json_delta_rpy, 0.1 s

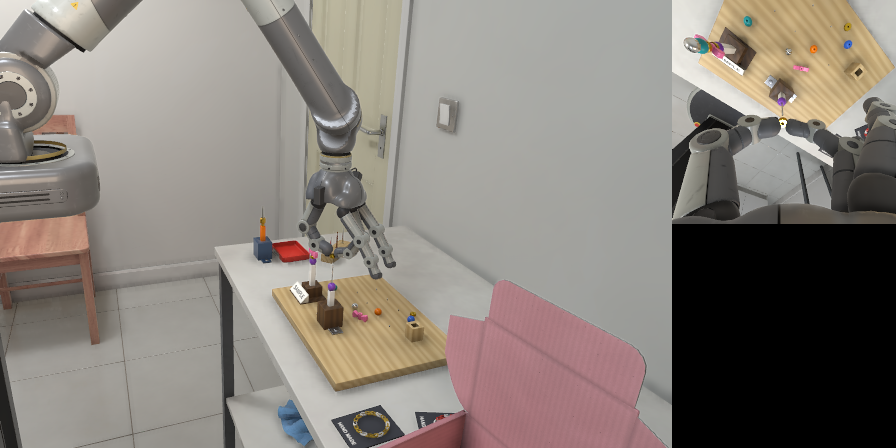R 574 -128 176, 2 -3 -100, 56 -83 3, 5, tips 0 -16 158, 30 108 169, 0 12 159, -30 109 169. Base. Camera 148 -997 602, 41 84 -35, 90 -42 5

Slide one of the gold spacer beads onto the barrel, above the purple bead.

{"arm": {"position": {"x": -0.1, "y": 0.0, "z": -2.7}, "grip": 0.00}}
